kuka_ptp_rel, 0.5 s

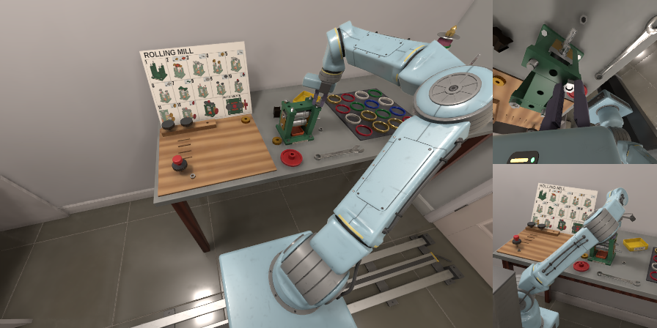R joints 68 46 75 84 -76 101 -162, 532 -247 165, 0 -1 -100, -67 -75 0, 16. Torso joints 376. Base. Camera 13 165 557, 61 -16 -78, -25 -97 0

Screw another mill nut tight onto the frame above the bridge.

PTP_REL {A1 -9.94, A2 -11.82, A3 -24.98, A4 0.67, A5 22.83, A6 -11.93, A7 47.98}
GRIP(0.2)
